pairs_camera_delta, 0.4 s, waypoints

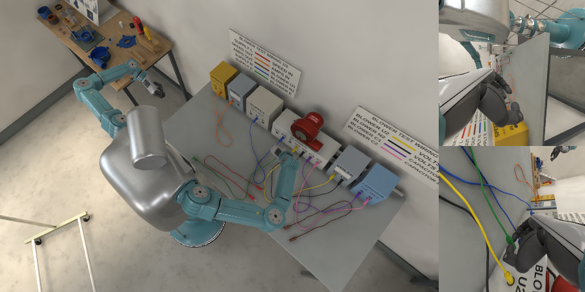R 337 27 1389, 52 -3 85, -71 -57 41, 1, tips 17 35 106, 18 58 108, 7 45 63. L -321 -319 1525, 68 8 73, -36 -83 42, 13, tips 17 -27 107, 17 -67 108, 7 -44 74. Base. Camera 1358, -11 -41 -91

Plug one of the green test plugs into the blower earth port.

R: position x=-50 y=+52 z=-18 rotation rx=+4.6 ry=+7.2 rz=+14.4 grip=-1 thumb thumb_x=+2 thumb_y=+15 thumb_z=-9 index index_x=+3 index_y=-15 index_z=-9 middle middle_x=+0 middle_y=+0 middle_z=+0 | L: position x=+1 y=-1 z=+1 rotation rx=+0.0 ry=-0.1 rz=+0.0 grip=-1 thumb thumb_x=+0 thumb_y=+0 thumb_z=+0 index index_x=+0 index_y=+0 index_z=+0 middle middle_x=+0 middle_y=+0 middle_z=+0 | base forward=+0 left=+0 turn_left=+0.0
